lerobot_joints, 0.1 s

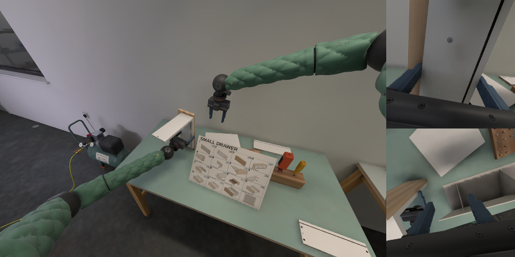R joints 115 32 -126 99 -73 65 87, 811 -141 351, 1 0 -100, -51 -86 -1, 64. L joints 38 34 -62 93 -62 -15 -70, 892 41 155, 82 -58 1, -58 -82 0, 100. Torso joints 831. Base. Camera 154 1 802, 78 0 -63, 0 -100 0
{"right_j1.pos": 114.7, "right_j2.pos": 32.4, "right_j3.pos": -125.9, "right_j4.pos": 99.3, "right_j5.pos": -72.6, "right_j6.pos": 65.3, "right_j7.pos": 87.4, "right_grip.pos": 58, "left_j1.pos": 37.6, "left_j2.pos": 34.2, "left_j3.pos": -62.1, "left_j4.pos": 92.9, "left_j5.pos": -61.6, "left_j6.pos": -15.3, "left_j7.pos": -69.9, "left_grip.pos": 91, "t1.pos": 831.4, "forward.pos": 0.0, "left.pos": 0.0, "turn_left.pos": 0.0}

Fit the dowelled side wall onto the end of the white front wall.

{"right_j1.pos": 115.0, "right_j2.pos": 38.6, "right_j3.pos": -125.7, "right_j4.pos": 103.1, "right_j5.pos": -74.9, "right_j6.pos": 67.1, "right_j7.pos": 84.5, "right_grip.pos": 58, "left_j1.pos": 39.0, "left_j2.pos": 34.8, "left_j3.pos": -63.9, "left_j4.pos": 93.2, "left_j5.pos": -59.0, "left_j6.pos": -16.1, "left_j7.pos": -71.2, "left_grip.pos": 82, "t1.pos": 831.3, "forward.pos": 0.0, "left.pos": 0.0, "turn_left.pos": 0.0}
